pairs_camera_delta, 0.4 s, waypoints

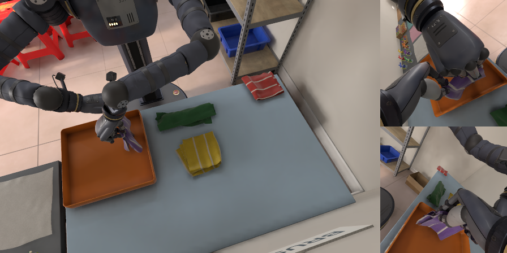R -274 -55 814, 25 41 88, 92 -38 -9, 0, tips 13 34 125, 23 47 125, 4 47 126, -10 43 56, -22 42 51. L -246 24 768, 25 42 87, 92 -37 -9, 0, tips 15 -34 125, 25 -47 125, 8 -49 126, -10 -43 56, -22 -42 51. Base. Camera 847, -3 -45 -89

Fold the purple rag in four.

R: position x=+29 y=-5 z=-28 rotation rx=-5.8 ry=-1.3 rz=+2.0 thumb thumb_x=+4 thumb_y=+18 thumb_z=-6 index index_x=-1 index_y=-5 index_z=-2 middle middle_x=+1 middle_y=-7 middle_z=-5 ring ring_x=+0 ring_y=+0 ring_z=+0 little little_x=+0 little_y=+0 little_z=+0 | L: position x=+28 y=-9 z=-33 rotation rx=-5.2 ry=-1.4 rz=+1.9 thumb thumb_x=+2 thumb_y=-20 thumb_z=-7 index index_x=-4 index_y=+7 index_z=-3 middle middle_x=-2 middle_y=+9 middle_z=-5 ring ring_x=-1 ring_y=+1 ring_z=+0 little little_x=+0 little_y=+0 little_z=+0 | base forward=+0 left=+0 turn_left=+0.0
